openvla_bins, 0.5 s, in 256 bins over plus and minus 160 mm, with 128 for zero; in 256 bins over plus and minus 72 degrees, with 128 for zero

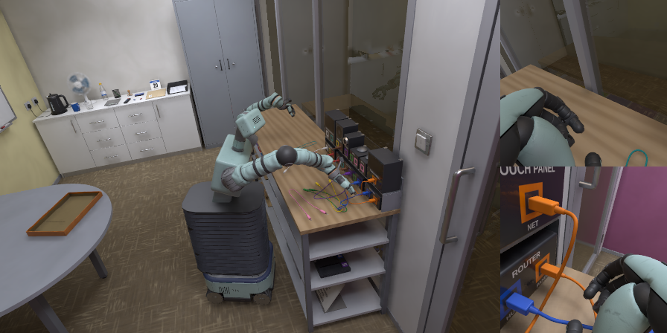R 513 125 1574, 66 59 46, 17 47 -86, 16, tips 14 20 90, 14 60 91, 5 36 63. L 294 -338 2083, 61 74 28, -23 50 -83, 15, tips 14 -20 91, 14 -59 92, 6 -36 62. Base. Camera 1013, -13 -86 -49

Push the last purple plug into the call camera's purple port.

112 130 126 128 128 128 49 128 128 128 128 128 128 128 128 128 128 128 128 128 128 128 47 128 128 128 128 128 128 128 128 128 128 128 128
